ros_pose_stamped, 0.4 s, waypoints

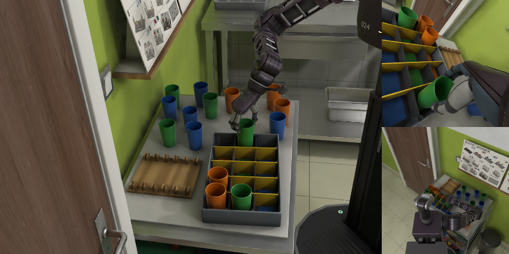R 476 -112 123, 0 0 -100, 100 7 0, 47, tips 13 8 105, 20 68 105, 6 67 105, -8 34 48, -18 34 44. Base. Camera 1060 858 934, -31 -75 -58, -90 43 -7
pose: {position: {x: 0.4756, y: -0.1124, z: 0.1230}, orientation: {x: -0.683, y: -0.730, z: 0.001, w: 0.002}}
gripper: {position: 0.0466}
thumb: {thumb_x: 0.0130, thumb_y: 0.0083, thumb_z: 0.1046}
index: {index_x: 0.0200, index_y: 0.0678, index_z: 0.1052}
middle: {middle_x: 0.0058, middle_y: 0.0674, middle_z: 0.1054}
ring: {ring_x: -0.0081, ring_y: 0.0343, ring_z: 0.0478}
little: {little_x: -0.0180, little_y: 0.0338, little_z: 0.0437}
base: {forward: 0.0000, left: 0.0000, turn_left: 0.000}

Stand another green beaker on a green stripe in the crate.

pose: {position: {x: 0.4756, y: -0.1124, z: 0.0950}, orientation: {x: -0.683, y: -0.730, z: 0.000, w: 0.001}}
gripper: {position: 0.0317}
thumb: {thumb_x: 0.0133, thumb_y: 0.0244, thumb_z: 0.1027}
index: {index_x: 0.0189, index_y: 0.0610, index_z: 0.1045}
middle: {middle_x: 0.0057, middle_y: 0.0584, middle_z: 0.1034}
ring: {ring_x: -0.0082, ring_y: 0.0340, ring_z: 0.0483}
little: {little_x: -0.0177, little_y: 0.0338, little_z: 0.0437}
base: {forward: 0.0006, left: 0.0005, turn_left: 0.000}
